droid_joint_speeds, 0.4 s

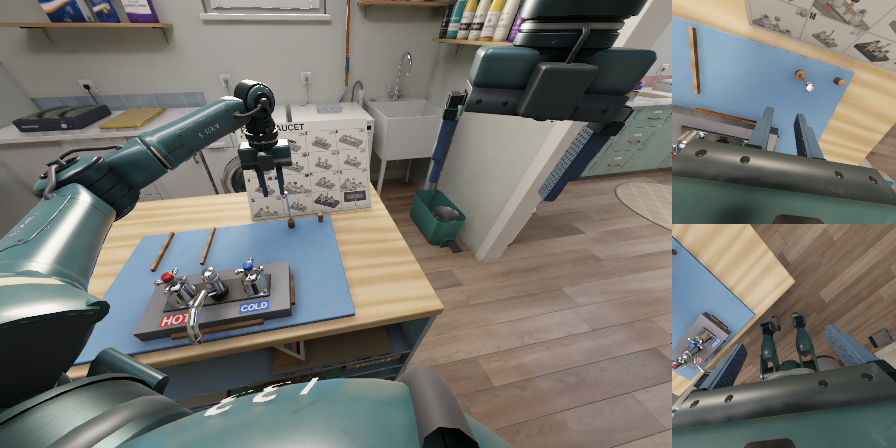R joints 128 25 -93 95 -55 100 -108, 388 -66 358, 0 0 -100, 0 -100 0, 110. L joints 82 51 -68 81 -97 106 -120, 521 341 177, -1 0 -100, 53 -85 0, 30. Torso joints 413. Base. Camera 109 28 490, 71 25 -66, 33 -94 0

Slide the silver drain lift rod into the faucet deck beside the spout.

[0.00, 0.00, 0.00, 0.00, 0.00, 0.00, 0.00, 0.00, 0.09, -0.35, -0.05, -0.62, -0.13, -0.04, -0.07, 0.73, 0.000, 0.000, 0.000, 0.000]
